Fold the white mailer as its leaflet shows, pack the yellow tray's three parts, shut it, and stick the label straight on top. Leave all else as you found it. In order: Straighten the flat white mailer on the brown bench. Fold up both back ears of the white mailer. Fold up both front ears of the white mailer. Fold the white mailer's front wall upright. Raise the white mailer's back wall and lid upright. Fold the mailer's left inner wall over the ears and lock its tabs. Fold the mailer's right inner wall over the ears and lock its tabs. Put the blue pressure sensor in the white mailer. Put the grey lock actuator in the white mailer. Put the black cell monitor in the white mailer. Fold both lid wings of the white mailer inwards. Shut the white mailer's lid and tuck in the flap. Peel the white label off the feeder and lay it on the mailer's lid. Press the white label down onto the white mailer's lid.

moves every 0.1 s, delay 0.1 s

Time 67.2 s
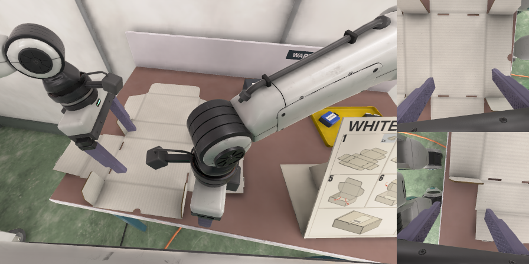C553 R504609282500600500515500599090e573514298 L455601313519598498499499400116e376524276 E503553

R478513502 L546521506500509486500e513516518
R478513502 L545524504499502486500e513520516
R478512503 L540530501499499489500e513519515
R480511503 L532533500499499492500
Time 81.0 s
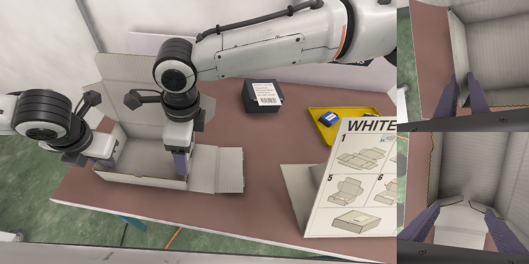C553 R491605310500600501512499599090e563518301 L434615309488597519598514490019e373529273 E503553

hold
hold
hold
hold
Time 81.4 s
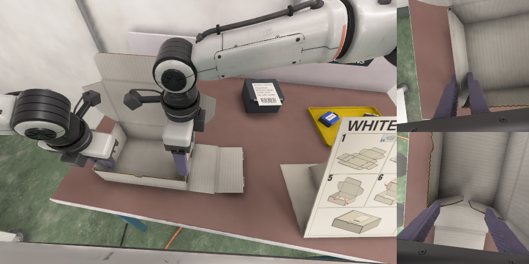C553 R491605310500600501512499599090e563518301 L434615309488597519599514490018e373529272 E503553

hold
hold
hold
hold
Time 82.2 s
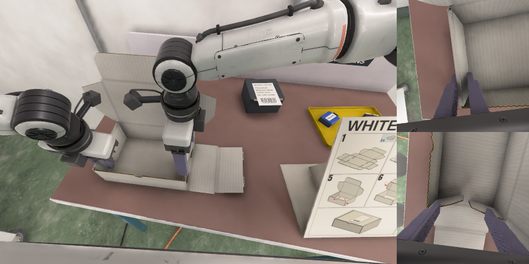C553 R491605310500600501512499599090e563518301 L433615309488597519598514490017e373529272 E503553

R497478501
R497480501e501500500
R499492500e505517503
Re505525504
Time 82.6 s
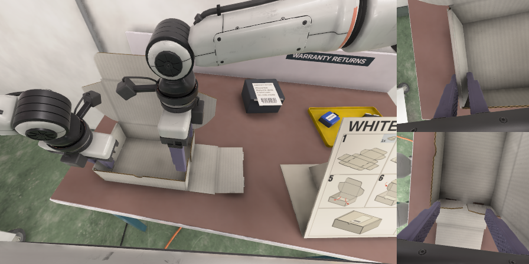C553 R491598310500600500512500599090e564517300 L434615309488598519598514490017e373529272 E503553

R500501501500500500460e503528504
R499501500500509500460e502518502
R497499499500523500460
R495498499500532500500
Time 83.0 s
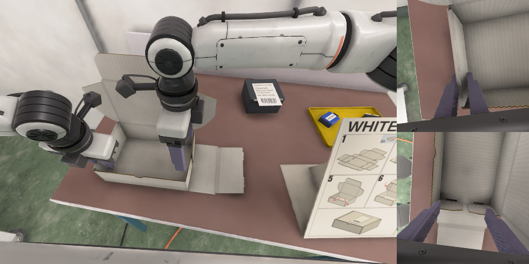C553 R490598310500600500518500598090e565526302 L434615308488598519599514490017e373529272 E503553

R495498499500534500500
R495498499500534500460
R495498499500534500460
R495498498500534501460
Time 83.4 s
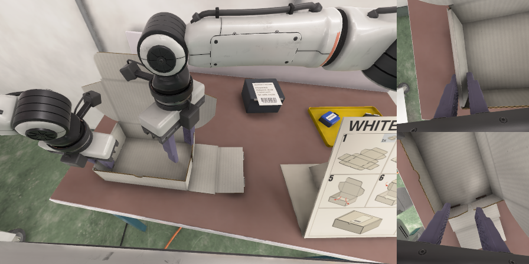C553 R488597309500600500563499577050e563525302 L434615309488598519598514490017e373529272 E503553

R495498498500534501460
R495498499499533500462e494495500
R495498499499534500500e496492499
R495498499500534500500e496493499
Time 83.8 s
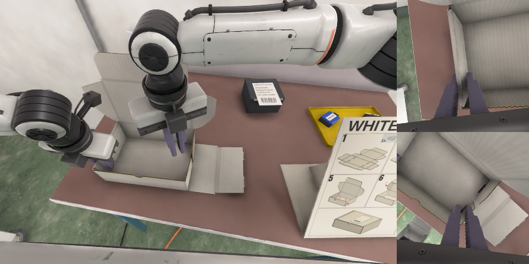C553 R486596308500600500596500529010e560524302 L434616308488598519599514490016e373529272 E503553

R496498498500533500500e494498500
R485496507502525504500e494499500
R468495520504511510500e492502500
R457495527505502514500e490505500
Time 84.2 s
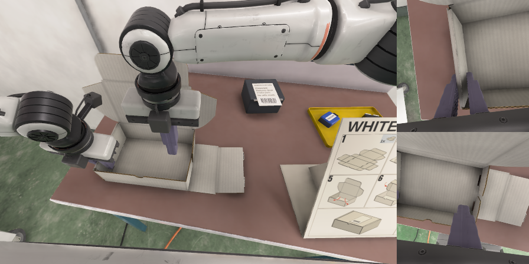C553 R482595309498600501599502489000e558523302 L434616308488598519599514490016e373529272 E503553

R454496528506499515500
R453500525505498514500
R452505521503499513500
R451509517502499512500
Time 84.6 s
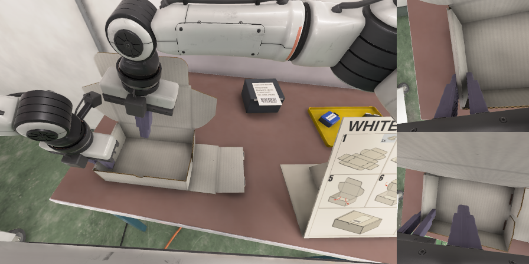C553 R462593320478597508597523489000e551526301 L434615308488598519599514490016e373529272 E503553

R451510515502499511500
R457513513501499510500e473516495
R466518510501499508500
R479515506
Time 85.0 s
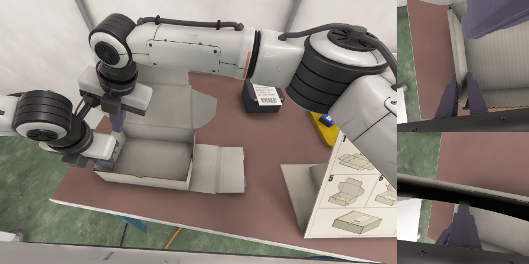C553 R442597327463592509592538490000e539534300 L434615308488598519599514490016e373529272 E503553

R492507503
R499502501501500501500
hold
L500503501500500501508
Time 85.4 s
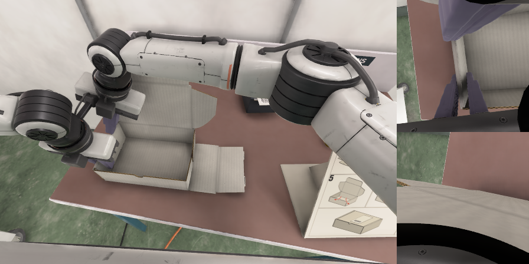C553 R437601328459591510590542491000e536537298 L434615308488598519599514490016e373529272 E503553

R500503500
R502507500500499500500 L501503500500499500500
R502508500
R502506500
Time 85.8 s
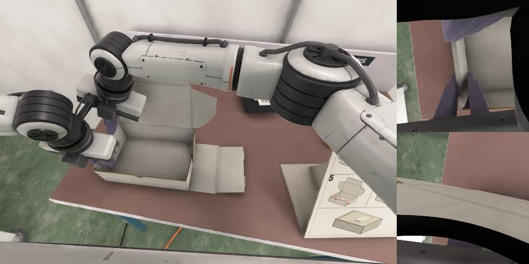C553 R437602328459590510590542491000e536538299 L434615308488598519599514490024e374529272 E503553

R502506500 L497501501
R502507500 L496502501
L496502501
R503507500 L496503501
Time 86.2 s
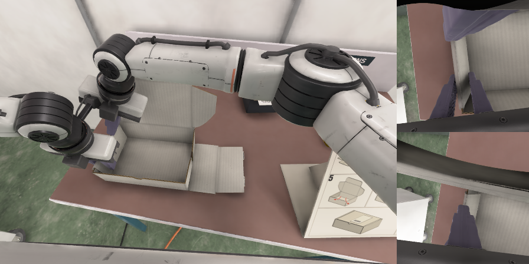C553 R437602328458590510590543492000e537538299 L434616308488598519599514490024e373529272 E503553

L496502501
hold
L499501501
hold
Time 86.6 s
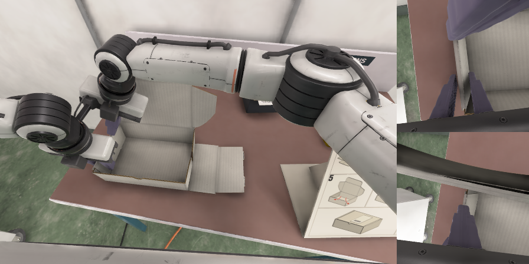C553 R437602328457590510590544492000e537538299 L433617308488598519599514491024e373530271 E503553

hold
R503508500
R504511500 L498501501
R505515500
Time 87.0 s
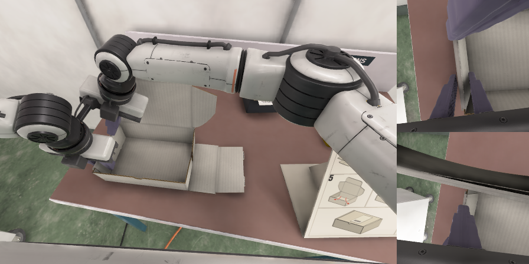C553 R437602328457590510589544492000e538539299 L433617309488598519599514491024e373530271 E503553

R506518500 L498501500
R506521500
R507523500
R508525500 L499501501500500501500
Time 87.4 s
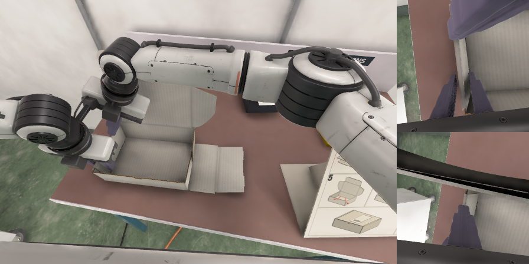C553 R437603329455589510588546492000e538539300 L432617309488597519599514491024e372530271 E503553

hold
hold
hold
hold
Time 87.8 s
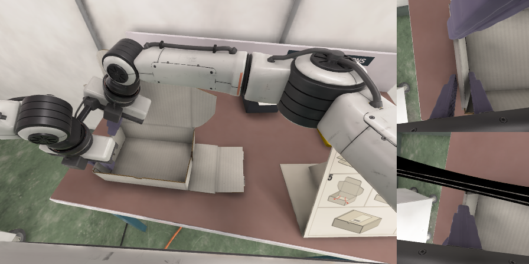C553 R437603329454588510588547492000e539540300 L432617309487597519598515491024e373530272 E503553

hold
hold
L498501501
R508525499
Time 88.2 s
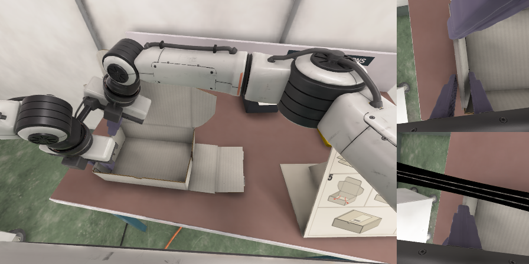C553 R437603329454588510588547492000e539540300 L432617309487597519598515491024e373530272 E503553

hold
R508524500
L498501501
hold
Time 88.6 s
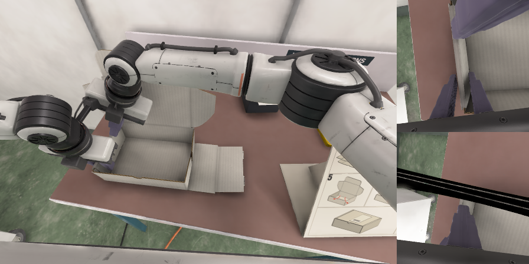C553 R438604328455589510588546492000e540540300 L432617308487597519598515491024e372530272 E503553

R503518500
hold
hold
hold
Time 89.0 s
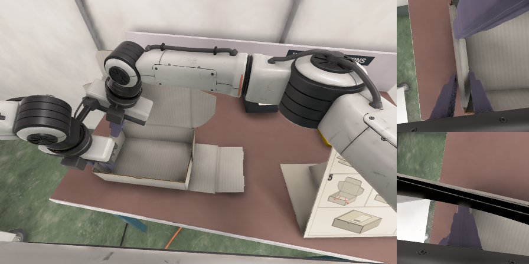C553 R438604328455589510589546492000e540540300 L432617308487597519598515491024e372530272 E503553

hold
hold
hold
hold
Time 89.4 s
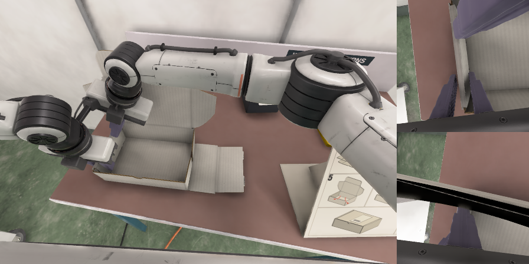C553 R438605328455589510589545492000e540540300 L432617308487597519598515491024e372530272 E503553

R502510500 L501501501499500496500
R502503500 L504501502499501492500
R501497500 L505501502499502490500
R503491500500500497500e496488500 L506500501499502491476
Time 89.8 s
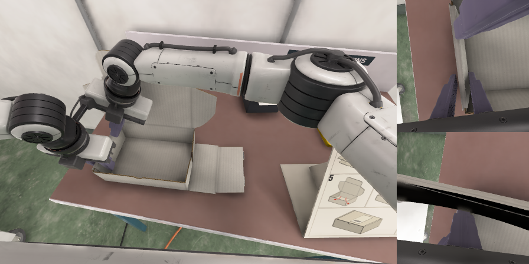C553 R439604328457590510590543491000e539539299 L433617308495598518599507489024e370531266 E503553

R515482495500500495500
R530478490501500492500 L502501500500500498500
R543482487500501489500 L501502499
R551488484500501487500
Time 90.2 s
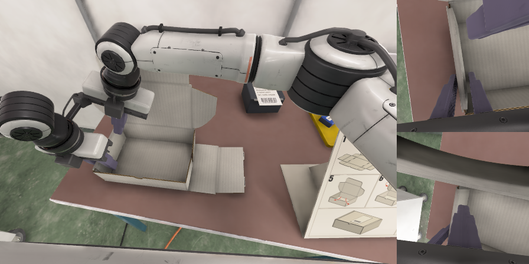C553 R446598326464593510592537492000e543533300 L435617308502598517599500488023e369531264 E503553

R555493482500501488500e530481503 L500502499
R556497482500501489500e533482501
R555501482500501490500e536486499 L500503500
R554504481500501492500 L500504500
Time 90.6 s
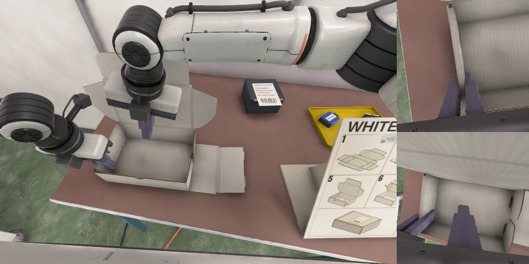C553 R469594318480597512597521490000e557525302 L435618308502598517599500488009e368531264 E503553

R554505482500500493500
R555506483500500493500
R554506482500501492500
R554506482500501492500e535492490
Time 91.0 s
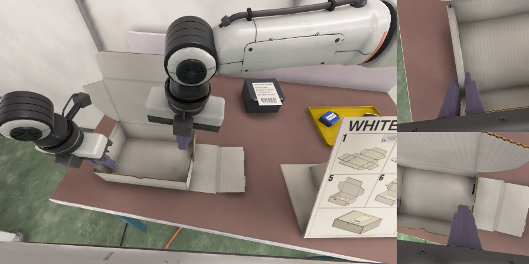C553 R493595310491599513599511490000e574522300 L435617309502598517599500488009e368531264 E503553

R554508483500501493500
R549510484500501495500
R530508490500500497500
hold
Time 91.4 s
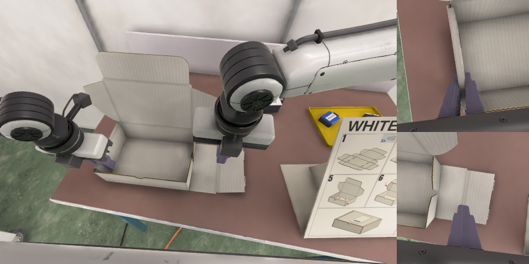C553 R516599303500599515599502488000e590521295 L435618309502598517599500488009e368531264 E503553

hold
hold
R500500500
Re496488499
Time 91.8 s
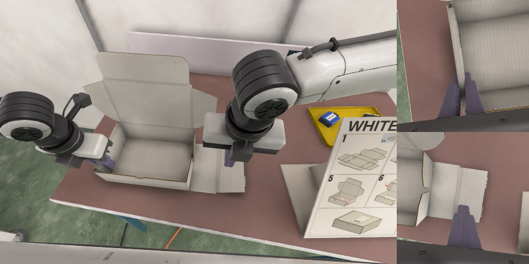C553 R518599302501599515599501488000e592521294 L435618309502598517599500488009e369531264 E503553

Re494475497
Re493473496
Re492473495
Re493478495
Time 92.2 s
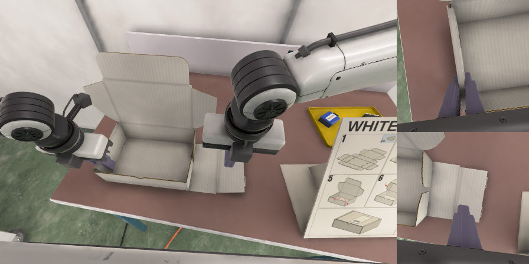C553 R518600302501599515599501488000e590513293 L435618309502598517599500488009e369531264 E503553

hold
hold
hold
R520512495501500499500
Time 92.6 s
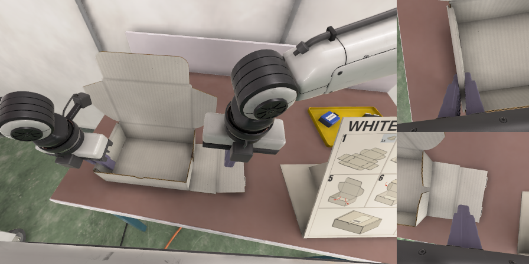C553 R518599302501599514599501488000e588507292 L435618309502598517599500488009e369531264 E503553

R539524489
R542530487501500500500
R534532489502500500500e526515489
R519535493
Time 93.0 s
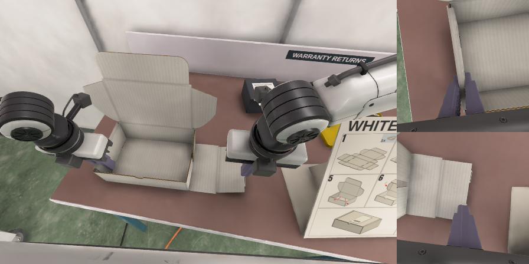C553 R531608298501599516599500488000e599512288 L434618309502598517599500488009e368531264 E503553

R505535498
R494521501
R487503502500500499512
R487486502
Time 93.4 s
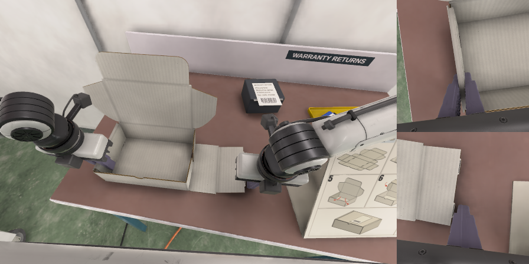C553 R535621296501599517599500488000e600520289 L435618308502598517599500488009e368531264 E503553

R487475502500500501540
R484471503500500502540e495481498
R482472503501500503540e495482498
R475477504501499506540e494488499
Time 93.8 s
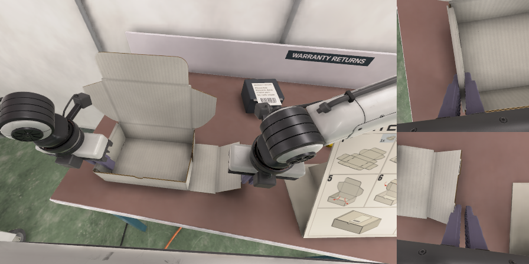C553 R531612297503599517599499488019e596514290 L434618309501598517599501489009e368531264 E503553

R473481504500498507526
R466483505501498509500
R460487506502498512500
R458494507502498512500
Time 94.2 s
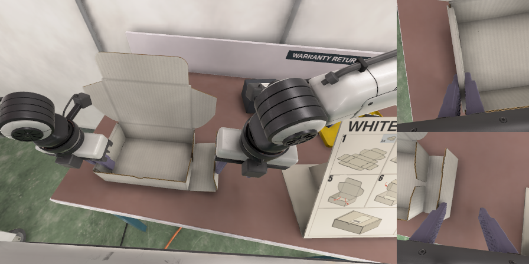C553 R516602299490598518599512490065e593511291 L434618309502598517599500488009e369531264 E503553

R459500507501498510500e483507510
R462506506501499507500
R466509505501500504490
R471510504500500500500
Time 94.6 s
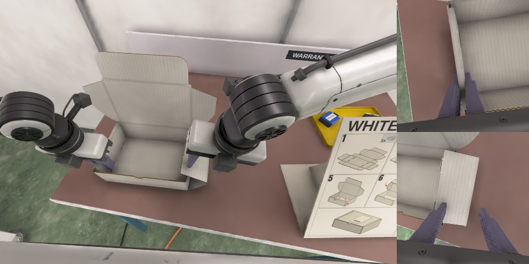C553 R501602301478596520597524493065e587513294 L434618309502598517599500489009e369531264 E503553

R477509503499500497481
R484509501499501495500
R490510500499501493473
R496513500499501492500
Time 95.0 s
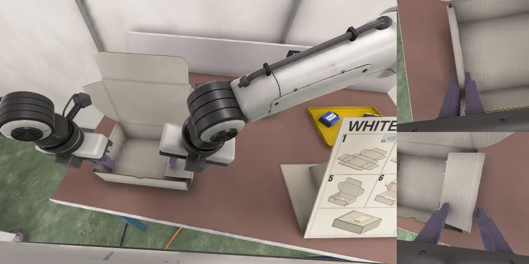C553 R490606302481596519598521492047e573516299 L434618309502598517599500489009e369531264 E503553

R501516500499501491489
R505518500499502489500e472502502
R504518499498503487490
R508515499498503484490
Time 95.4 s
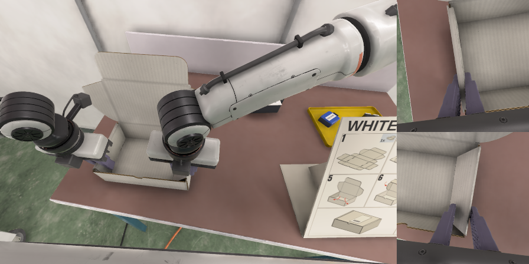C553 R491612302499598518599503489024e558517301 L434618309502598517599500489009e369531264 E503553

R509514499498502485490
R507511499499502490500
hold
hold
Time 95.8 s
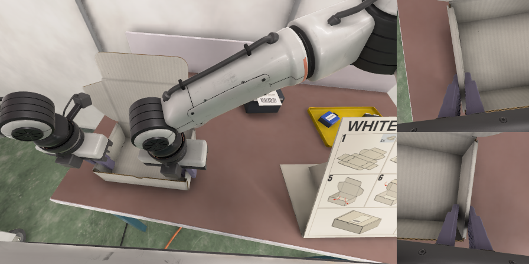C553 R493615302516598515598487486018e550518300 L434618309502598517599500489009e369531264 E503553

R501506500
hold
hold
hold
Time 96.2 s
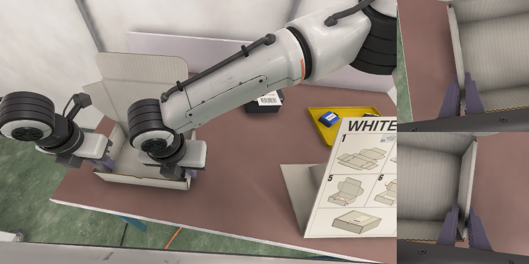C553 R493615302516597516598486486017e550518300 L434618309502598517599500489009e369531264 E503553

hold
hold
hold
hold
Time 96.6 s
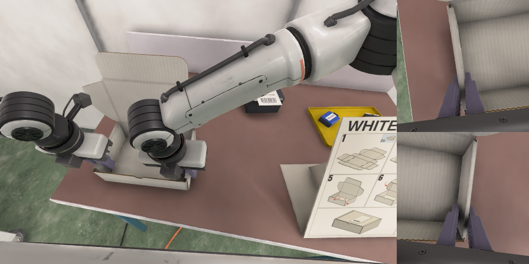C553 R493615302516597516598486486017e550518300 L434618309502598517599500489009e369531264 E503553

hold
hold
hold
L501504499500501500521
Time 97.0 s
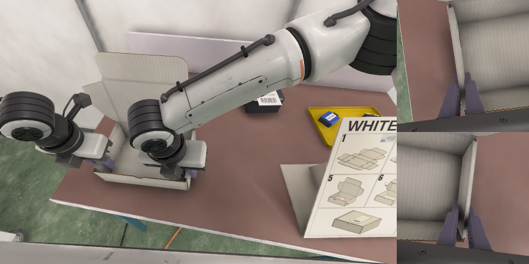C553 R493615302516597516598486486017e550518300 L434618309502598517599500489009e369531264 E503553

hold
L501504499500500499500
hold
hold
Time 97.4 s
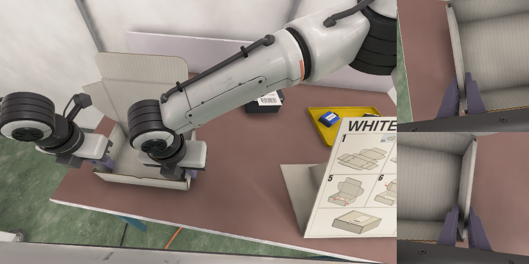C553 R493615302516597516598486486016e550518300 L434618308502599517599500488023e369532264 E503553

hold
L500495500
L499478497
L498462494
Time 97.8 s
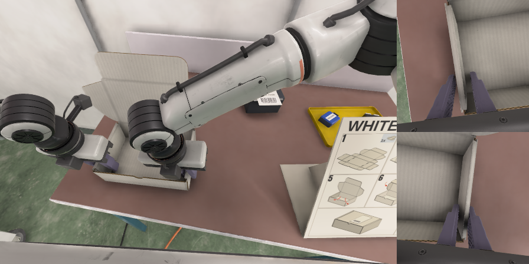C553 R493615301516597516598486486016e550518300 L435618308502598517599500488030e368532264 E503553

L499456493
L504459496499500499470e500485496
L521473507497501496500e509484517
L538485518495501493500
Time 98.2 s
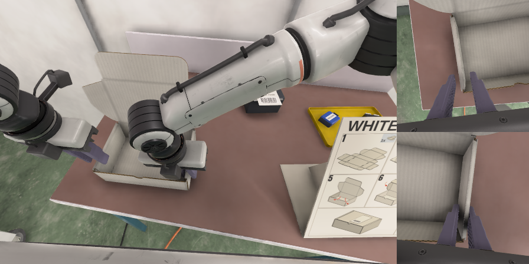C553 R493615302516597516598486486016e550518300 L435600306503598517599499488030e367527259 E503553

L546491522494501491500
L547491522494501491500
L547492521495502490500
L549495519495502490500e525496530
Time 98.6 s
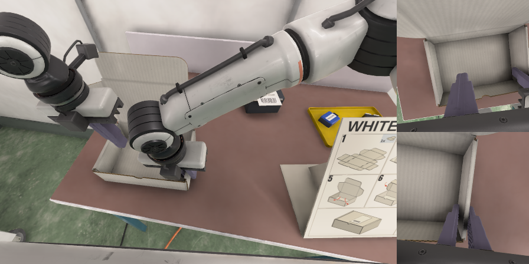C553 R493616301516597516598486486016e549518300 L454594314515599509598487487000e376522275 E503553

L550500513496501490500e525499527
L551506508497500489500e523504523
L552510505498500488500
L549512503499501489500
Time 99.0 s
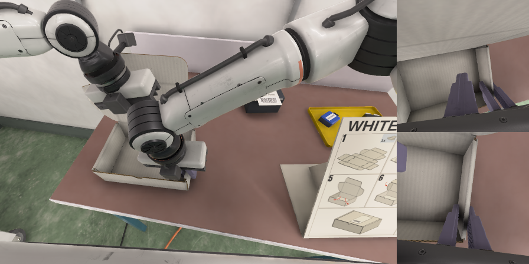C553 R493615301516597516598486486016e549518300 L476594320530595502595471487000e388522288 E503553

L541516502499501491500
L529517501500500494500
L514511500500500497500
L503504500
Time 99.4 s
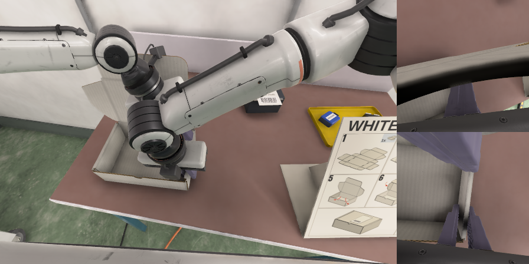C553 R493615301516597515598486486016e549518300 L495600321542591499590459487000e397528296 E503553

hold
hold
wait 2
L499501501
hold
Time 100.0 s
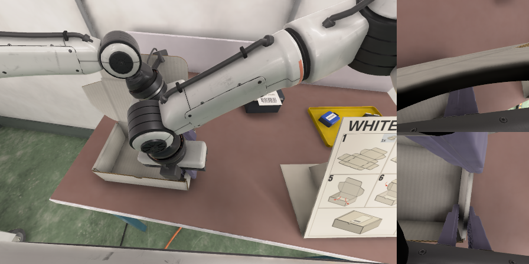C553 R493615301516597515598486486016e550518300 L495601321542591500590458487000e397528296 E503553

hold
R500503500500500500508
L498504501
R499503501 L497508501
L497508501
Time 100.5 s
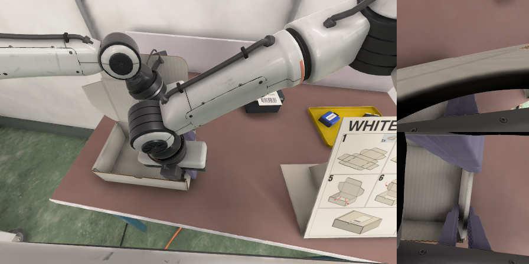C553 R493616301516597516598486486016e550518300 L495602321542591500590458487000e397529296 E503553

R500503501
R503503500 L498507500
R505502500
R504502500 L498506500
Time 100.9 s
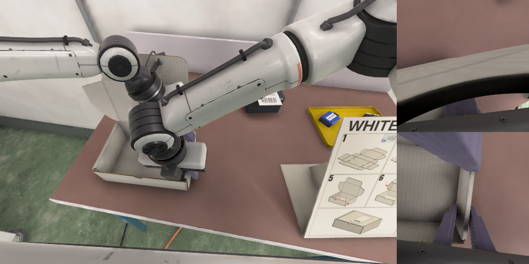C553 R494617301516597516598486486024e550519300 L495603321543590500589457487000e396530295 E503553

R503502501 L498506500
hold
L498506500
R501500500
L498506500500500501500
hold
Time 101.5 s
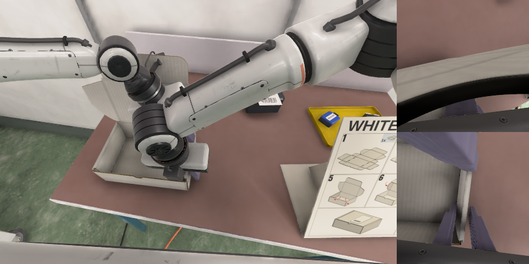C553 R494617301516597516598486486024e551519300 L494603321543590500589457487000e396530295 E503553

R502501500
R504502500
L498509500
L497512500
